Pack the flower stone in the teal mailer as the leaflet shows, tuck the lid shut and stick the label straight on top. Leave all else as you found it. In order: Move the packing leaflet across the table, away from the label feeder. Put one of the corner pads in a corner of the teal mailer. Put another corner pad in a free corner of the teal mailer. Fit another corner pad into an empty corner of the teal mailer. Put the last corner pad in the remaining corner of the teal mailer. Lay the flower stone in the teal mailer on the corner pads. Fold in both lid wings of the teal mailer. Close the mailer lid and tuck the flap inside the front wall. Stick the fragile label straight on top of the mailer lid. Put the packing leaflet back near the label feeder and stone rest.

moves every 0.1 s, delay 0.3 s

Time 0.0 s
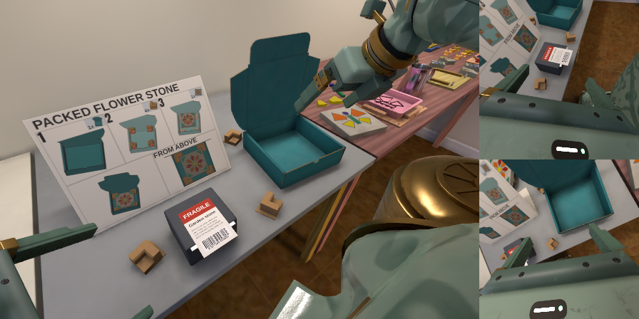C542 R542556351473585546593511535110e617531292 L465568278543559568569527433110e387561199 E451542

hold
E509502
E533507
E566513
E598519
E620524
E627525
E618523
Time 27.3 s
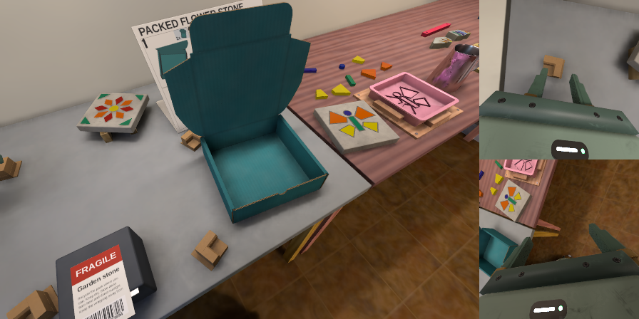C552 R618553280516585550587511453110e624528185 L357601327479581555593500536044e361527231 E500552

L496517507500501500500
L496518507
L497515505
L498514504
L499512503
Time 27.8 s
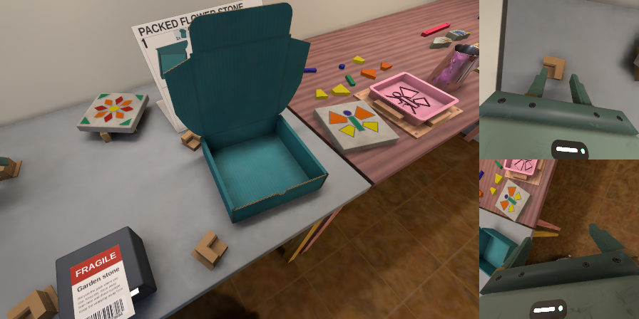C552 R618553280516585550587511453110e624528185 L356606329480581555594500535044e361530233 E500552

L500507501
L500502500
hold
L500499500500500500473
hold
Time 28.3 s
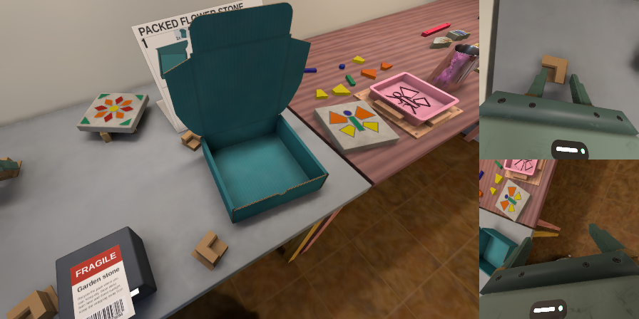C552 R618553280516585550587511453110e624528185 L355613331479581555594500535044e361536235 E500552

hold
hold
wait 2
L505485500500501500500
L514471501500503500500
L530471502500508500500
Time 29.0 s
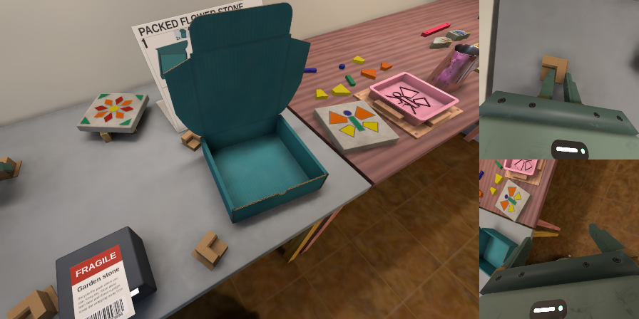C552 R618553280516585550587511453110e624528185 L355612331479581555594500535018e361536235 E500552

L545479503500512500500
L551484504500513500500
L552485504500513500500
L553485504500514500500
L553486503500514499500
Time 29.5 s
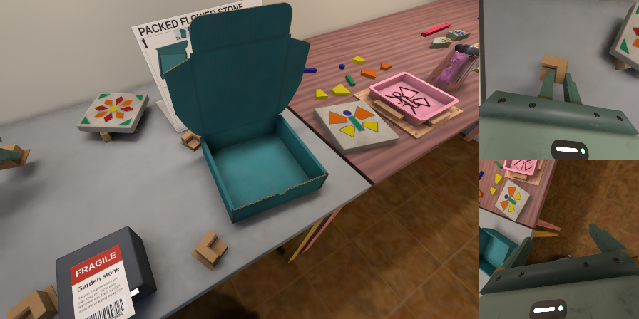C552 R618553280516585550587511453110e624528185 L370601332487581557598500522018e361532234 E500552

L553488501500513499500
L553489498500513500500
L554490496500513500500
L554491495500513500500e505524520
L553492493500513500500
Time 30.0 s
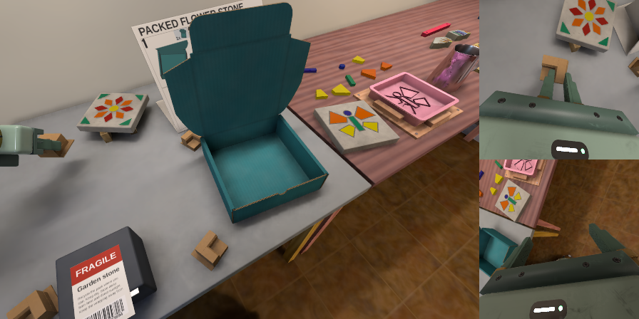C552 R618553280516585550587511453110e624528185 L399593333502581559600500497018e361539238 E500552

L553493491500512500500
L553494489499512499500
L553494489499512499500
L553494489500512500500
L553494489500512500500
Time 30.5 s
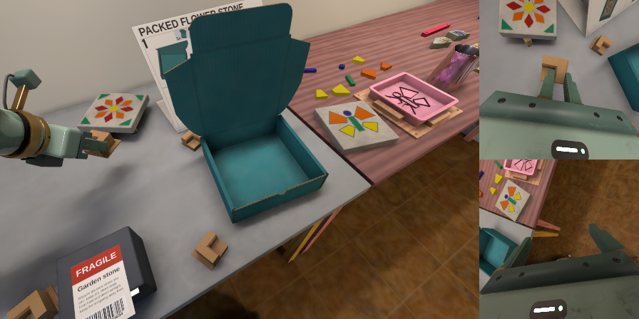C552 R618553280516585550587511453110e624528185 L429589329515581557596501473018e365553250 E500552

L553494489500512500500
L551494489500512500500
L545495490500511500500
L537496491500509499500
L521497495500505499500
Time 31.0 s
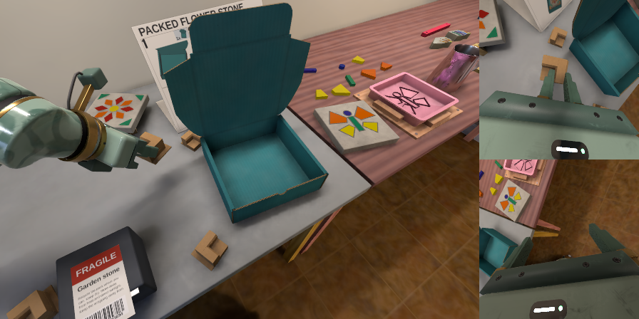C552 R618553280516585550587511453110e624528185 L458585323528581552588501452018e376563269 E500552

L507499498
hold
hold
hold
Le495487501
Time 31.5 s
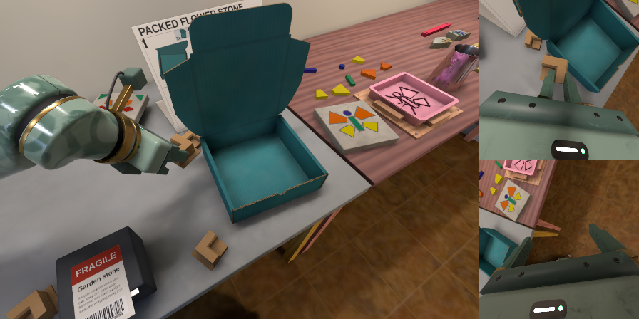C552 R618553280516585550587511453110e624528185 L471584320533581548582500443018e386566281 E500552

Le491476503
L499499500e491474502
Le493475501
Le494474501
Le495478501
hold
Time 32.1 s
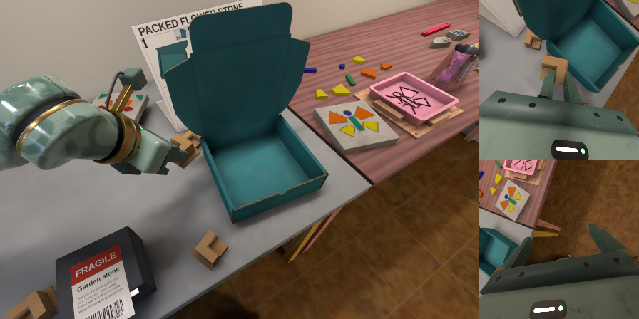C552 R618553280516585550587511453110e624528185 L471584320533581549582500443018e383555281 E500552

hold
hold
L516501501500504500500
L532503502500509500500
L542504503500512500500
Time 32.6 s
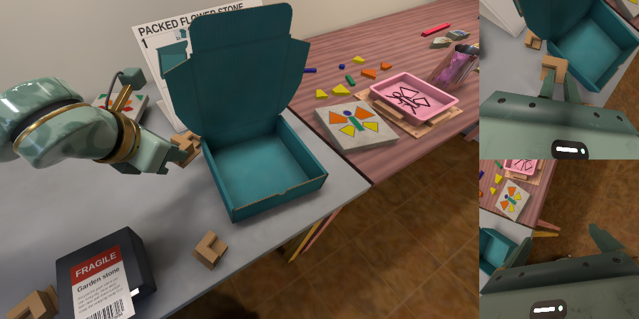C552 R618553280516585550587511453110e624528185 L471584320533581548582500443018e382549282 E500552

L547504503500513500500
L549503503500514500500
L549504503500514500500
L549504503500514499500
L549504503500514499500
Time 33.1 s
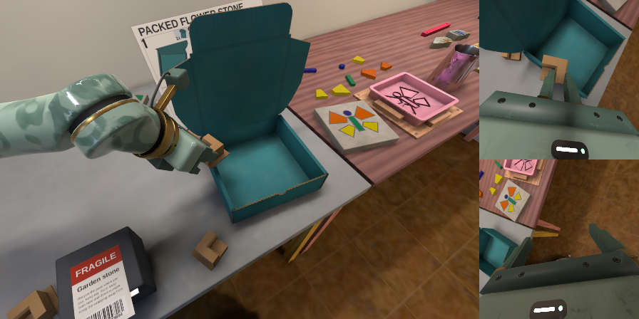C552 R618553280516585550587511453110e624528185 L491586321542581541570500428018e399553295 E500552

L549504502500514500500
L548506502500514500500
L541516502500512499500
L530527502500509499500
L516531501
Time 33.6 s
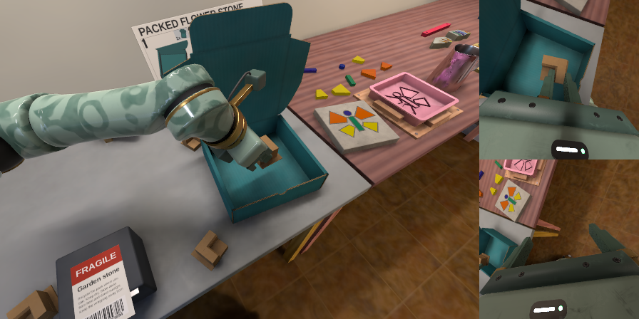C552 R618553280516585550587511453110e624528185 L518589322551582528548500412018e421555304 E500552

L504529501
L500518500
L499506499501500500500
hold
hold
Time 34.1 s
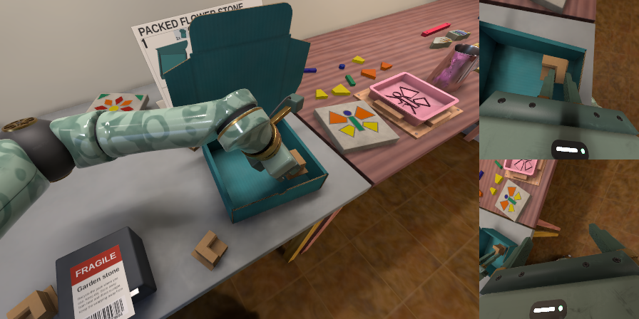C552 R618553280516585550587511453110e624528185 L529602323554581522539499408018e427563303 E500552

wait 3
L499499500
hold
hold
L500500500
hold
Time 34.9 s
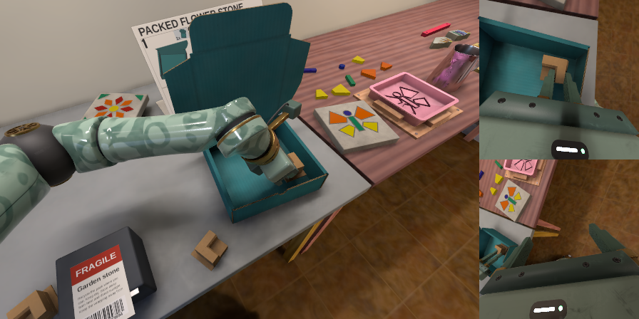C552 R618553280516585550587511453110e624528185 L529603323554581523539500408018e427564303 E500552

L504505498
L512516496500501500500
L515520496500502500500
L512515497
L507509498500500500505
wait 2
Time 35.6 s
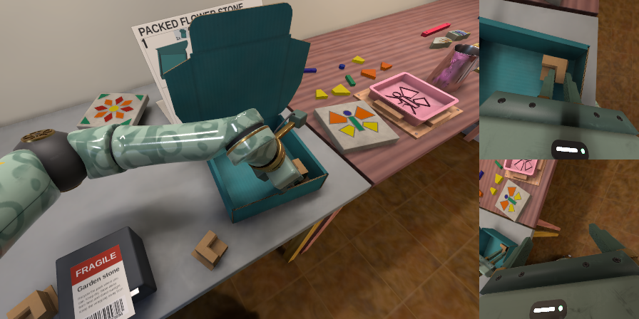C552 R618553280516585550587511453110e624528185 L534610322554581521537500407018e432568302 E500552

hold
L500495500
L500486500
L497484508500499500500
L493489520
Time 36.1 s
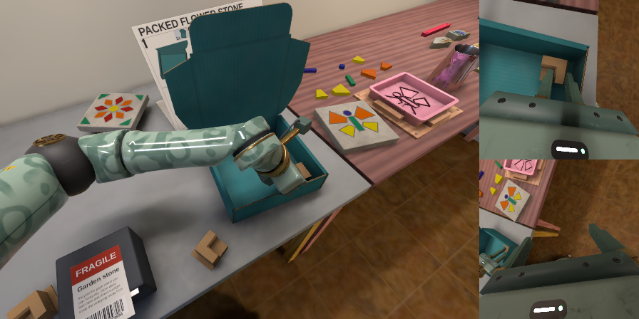C552 R618553280516585550587511453110e624528185 L535611321554581521537500407023e433568302 E500552

L492496523
L494503517
L496510509
L499513502
L502511496
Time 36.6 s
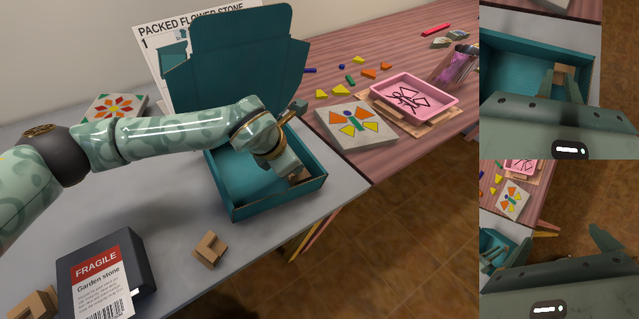C552 R618553280516585550587511453110e624528185 L533606329554581522538500407023e431565303 E500552

L505505491
L506501490
L505499492
L504500494
hold
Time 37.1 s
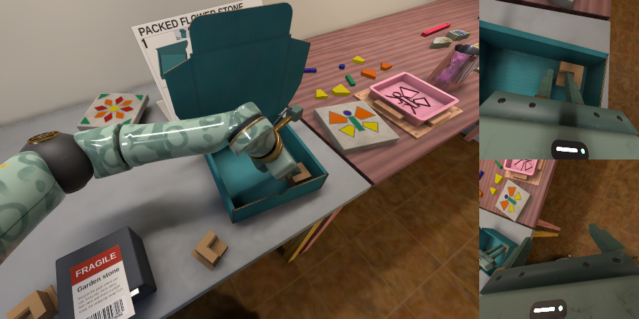C552 R618553280516585550587511453110e624528185 L533611329554581522538500407023e432567302 E500552

hold
hold
hold
L494485503
L488470506500500500521
L481463502500499500500
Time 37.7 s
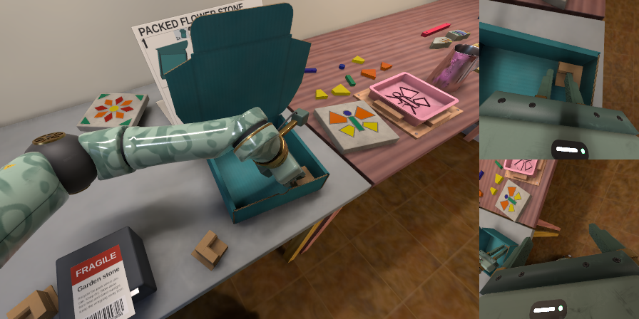C552 R618553280516585550587511453110e624528185 L535611326554581522538500407023e433568302 E500552

L474464496500496500500
L464474491500493500500
L455486487500491500500
L451492487500489500500
L450493488499489500500
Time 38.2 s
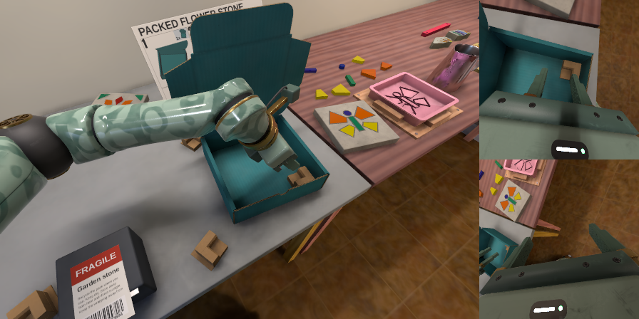C552 R618553280516585550587511453110e624528185 L527597327554581524541500409044e425559304 E500552

L449495492499489500500
L448498497500488500500
L448501504500488500500
L449503511500488501500
L450506517499489501500
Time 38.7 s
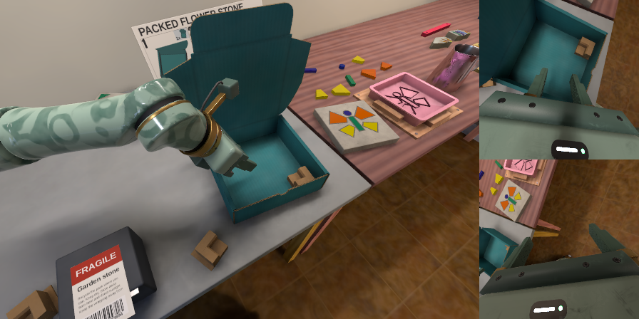C552 R618553280516585550587512453110e624528185 L497591322548581535559499420044e397556293 E500552

L452508521500489500500e471495473
L454509524500489500500
L459509528500491500500
L472511537500493500500
L486513543
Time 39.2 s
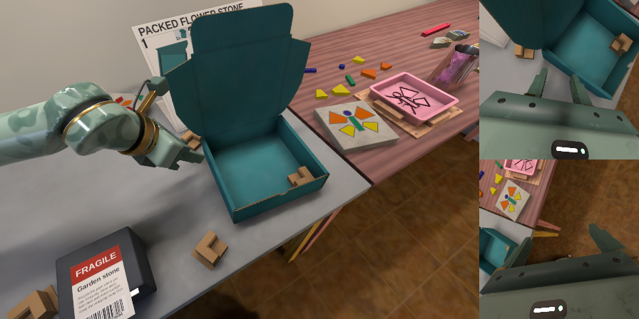C552 R618553280516585550587511453110e624528185 L470594330539581544575500434044e380554279 E500552

L497512541
L501509534
L502504519501499500500
hold
hold
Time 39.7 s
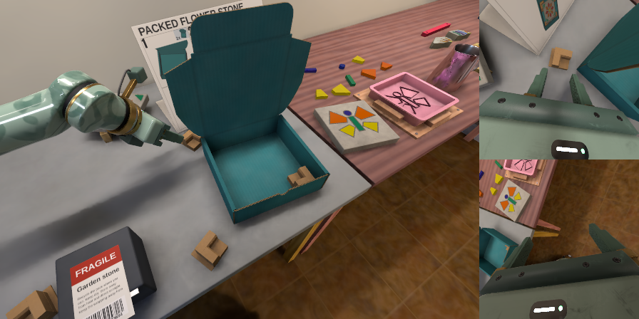C552 R618553280516585550587511453110e624528185 L460601351535581546580499441044e383557281 E500552

hold
hold
L500500500
L503504501
L507512504
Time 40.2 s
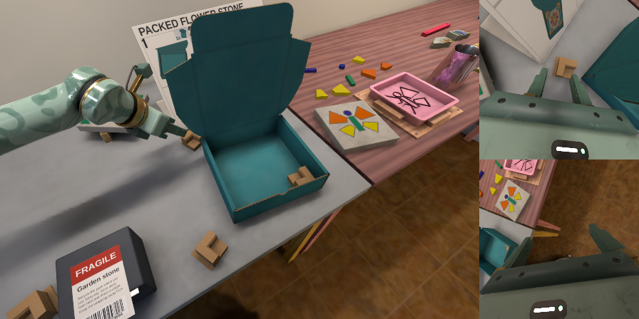C552 R618553280516585550587511453110e624528185 L460601354535581547581499441044e384557282 E500552

L508517505500501501500
L507516505
L505514504
L504513502
L502510502
